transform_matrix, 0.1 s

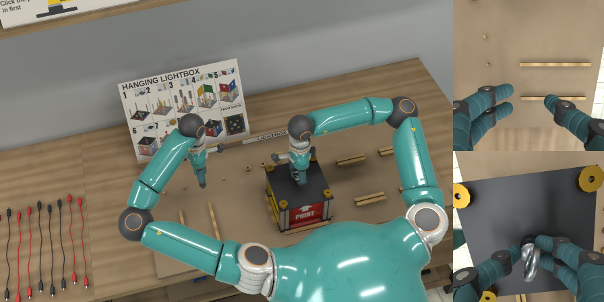R 395 14 172, 0 0 -100, 100 -6 0, 15, tips 0 -16 146, 12 16 146, -12 17 146. L 457 304 204, 0 0 -100, -100 5 0, 34, tips 0 26 146, 12 -25 147, -12 -25 146. Base. Camera -558 350 1549, 63 -8 -77, -22 -97 -8
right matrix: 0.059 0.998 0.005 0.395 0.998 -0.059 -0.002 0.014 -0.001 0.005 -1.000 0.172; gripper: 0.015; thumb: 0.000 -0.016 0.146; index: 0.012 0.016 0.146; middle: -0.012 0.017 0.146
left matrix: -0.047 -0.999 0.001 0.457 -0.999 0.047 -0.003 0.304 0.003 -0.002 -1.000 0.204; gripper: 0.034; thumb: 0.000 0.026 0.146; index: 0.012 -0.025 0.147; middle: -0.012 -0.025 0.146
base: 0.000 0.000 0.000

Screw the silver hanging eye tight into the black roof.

right matrix: 0.539 0.842 0.012 0.395 0.842 -0.539 -0.001 0.015 0.005 0.010 -1.000 0.173; gripper: 0.000; thumb: 0.000 -0.013 0.145; index: 0.012 0.014 0.145; middle: -0.012 0.016 0.146
left matrix: -0.047 -0.999 0.002 0.457 -0.999 0.047 -0.004 0.304 0.003 -0.002 -1.000 0.205; index: 0.012 -0.025 0.146
